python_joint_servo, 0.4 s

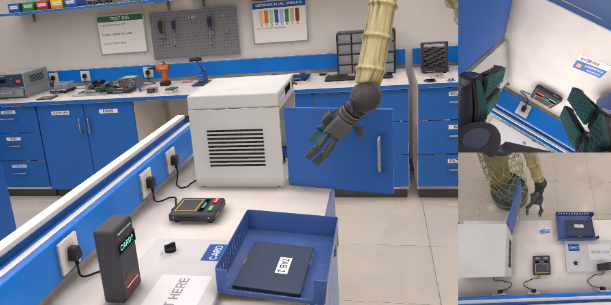R joints 134 2 6 112 87 44 -55, 758 -326 193, 33 -61 -71, 69 68 -26, 90. Torso joints 702. Camera 1771 966 690, -47 -84 -28, -86 51 -9
arm.servo_j([2.345, 0.028, 0.096, 1.959, 1.525, 0.763, -0.961])
arm.gripper.move(0.090)
torso.move(0.702)

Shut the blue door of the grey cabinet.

arm.servo_j([2.395, 0.096, 0.068, 2.063, 1.547, 0.758, -0.579])
